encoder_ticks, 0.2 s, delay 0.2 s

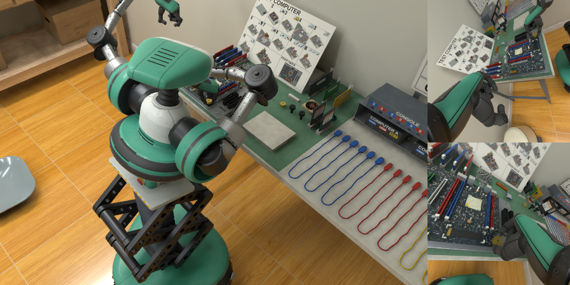R joints 127 -6 -97 109 81 -100 134, 363 125 886, 0 1 -100, 93 -36 0, 8, tips 13 31 124, 15 63 126, 7 45 63, -10 42 56, -22 42 51. L joints 134 85 -94 75 121 -100 -60, 457 497 1023, 0 0 -100, -50 87 0, 22, tips 17 -21 106, 17 -72 108, 6 -44 74, -10 -41 66, -21 -39 59. Torso joints 148. Base. Camera -407 -819 1964, 43 52 -74, 76 -65 -1
3491,1980,946,3292,2970,912,3572,8,13,31,124,15,63,126,7,45,63,-10,42,56,-22,42,51,3577,3011,978,2898,3422,914,1363,22,17,-21,106,17,-72,108,6,-44,74,-10,-41,66,-21,-39,59,148,0,0,2048

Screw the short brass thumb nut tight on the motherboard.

3446,1890,956,3117,3105,763,3832,0,13,32,124,15,62,125,7,45,63,-10,42,56,-21,41,51,3577,3011,978,2899,3423,914,1364,22,17,-21,107,17,-72,108,6,-43,74,-10,-41,66,-22,-39,60,148,0,0,2048
